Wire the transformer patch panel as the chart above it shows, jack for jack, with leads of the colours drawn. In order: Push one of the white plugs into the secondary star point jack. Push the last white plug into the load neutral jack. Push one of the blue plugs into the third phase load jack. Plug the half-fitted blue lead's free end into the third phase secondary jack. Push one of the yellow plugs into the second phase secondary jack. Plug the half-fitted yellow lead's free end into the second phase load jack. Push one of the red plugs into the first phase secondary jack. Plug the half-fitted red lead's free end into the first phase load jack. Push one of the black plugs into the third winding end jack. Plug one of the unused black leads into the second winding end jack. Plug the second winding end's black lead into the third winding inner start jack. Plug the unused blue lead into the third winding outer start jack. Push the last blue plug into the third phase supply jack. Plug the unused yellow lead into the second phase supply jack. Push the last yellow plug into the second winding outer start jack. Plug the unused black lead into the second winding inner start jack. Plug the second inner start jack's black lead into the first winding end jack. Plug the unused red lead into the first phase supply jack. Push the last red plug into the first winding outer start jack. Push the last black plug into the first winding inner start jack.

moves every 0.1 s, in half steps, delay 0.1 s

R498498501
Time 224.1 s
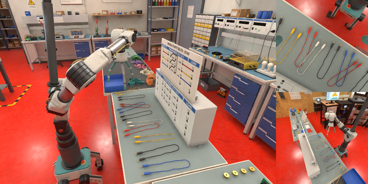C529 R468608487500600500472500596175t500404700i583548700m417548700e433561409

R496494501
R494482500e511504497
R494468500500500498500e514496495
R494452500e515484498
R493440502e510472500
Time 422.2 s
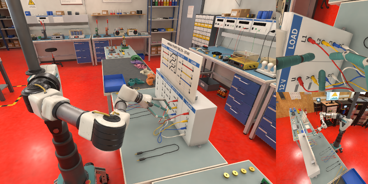C529 R537641451579560515439578513035t500476699i521512700m479512699e470587350

R431524547519564604500
R430530550519578597500e541464601
R428536550517592589500
R430538549512604575500
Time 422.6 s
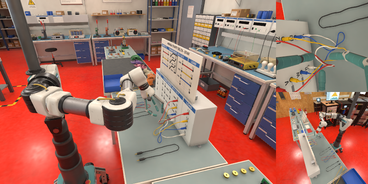C529 R524648457538592503418533548035t500476699i521512700m479512699e476579364

R433542545504612565500
R435546544495616554500
R436546542489620545500e516520584
R438548540481622536500
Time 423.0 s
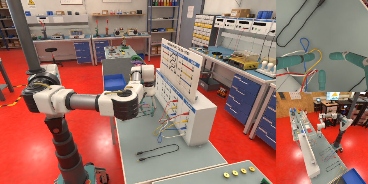C529 R512655464501600493456507590035t500476699i521512700m479512699e481581380

R439546538474622531500
R441548539467622525500
R441548537460620519500e503524571
R443546537455620516500e500520568
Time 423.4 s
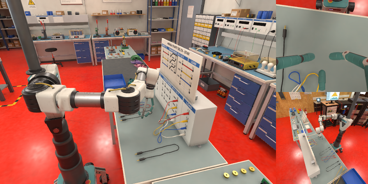C529 R500663470476596487521519596035t500476699i521512700m479512699e483584393

R444544533452614511500e499520564
R451540531453602507500e496520557
R456534526457584506500e495518546
R466524520466564504500
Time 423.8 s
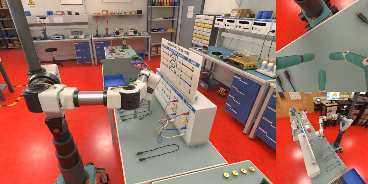C529 R491670475460590482569543558035t500476699i521512700m479512699e483588404

R476516515477544502500
R485508509486526499500
R493504504494512499500
R496500501
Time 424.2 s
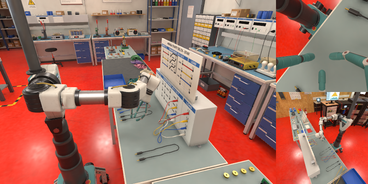C529 R487673477454587481580550533035t500476699i521512700m479512699e482589409

hold
hold
hold
B500506500
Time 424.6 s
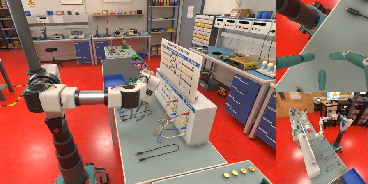C529 R487673477454587481580550532035t500476699i521512700m479512699e482589409

B501518500
B502533500
B502546501
B503555501
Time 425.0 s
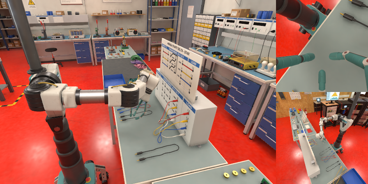C529 R485673484454587482580550533035t500476699i521512700m479512699e481589416

B503560501
B503560500
B503556500
B503548501
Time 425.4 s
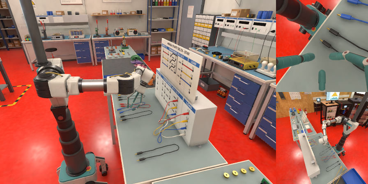C529 R478673512454587480580550532035t500476699i521512700m479512699e475589442

B502538501
B502525500
B501511500
hold
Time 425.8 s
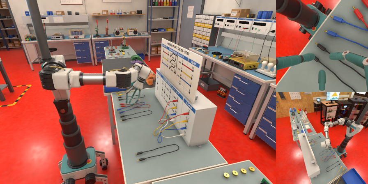C529 R475673527454587480580550532035t500476699i521512700m479512699e471589457

hold
hold
hold
hold
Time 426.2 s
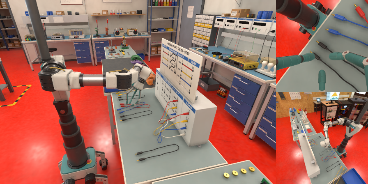C529 R476673524454587481580550533035t500476699i521512700m479512699e471589456

hold
hold
R497498503
hold
